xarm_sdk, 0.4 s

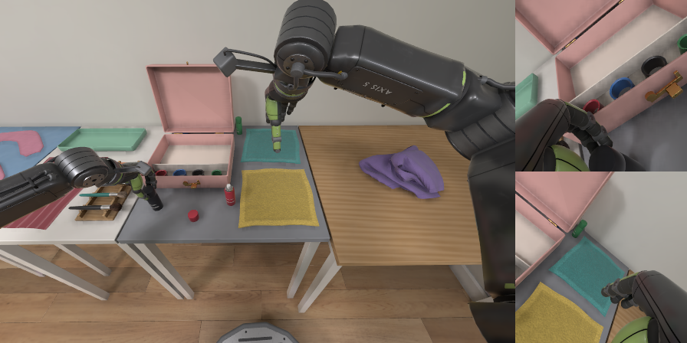R 488 -62 296, 0 0 -100, 100 0 0, 96, tips 15 -12 123, 21 106 124, 4 106 125, -13 107 122, -28 104 102. L 510 309 83, -1 -1 -100, -100 0 1, 28, tips 15 -24 124, 24 -67 125, 6 -67 125, -10 -40 64, -21 -39 58. Base. Head -3 44. Camera 104 -3 546, 71 -4 -70, -5 -100 0
right.set_servo_cartesian([488.1, -61.8, 296.2, -179.9, 0.1, 90.0])
right.set_gripper_position(850)
right.move_thumb(14.9, -12.0, 123.1)
right.move_index(21.1, 105.6, 124.2)
right.move_middle(3.9, 106.3, 125.3)
right.move_ring(-12.6, 106.7, 121.6)
right.move_little(-28.2, 104.3, 102.2)
left.set_servo_cartesian([509.6, 309.5, 83.5, 179.7, -0.7, -90.0])
left.set_gripper_position(247)
left.move_thumb(15.1, -24.0, 124.1)
left.move_index(23.7, -67.0, 125.3)
left.move_middle(6.2, -66.8, 124.9)
left.move_ring(-9.8, -40.1, 63.8)
left.move_little(-21.3, -39.4, 57.7)
base.move(0.0, 0.0, 0.0)
head.move(-3.1, 44.3)

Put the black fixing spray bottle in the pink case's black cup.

left.set_servo_cartesian([509.9, 309.0, 94.9, 179.7, -0.6, -90.0])
left.set_gripper_position(109)
left.move_thumb(17.0, -44.4, 118.3)
left.move_index(22.7, -55.7, 122.4)
left.move_middle(5.5, -56.7, 121.1)
left.move_ring(-9.7, -40.0, 59.2)
left.move_little(-20.3, -39.9, 54.9)
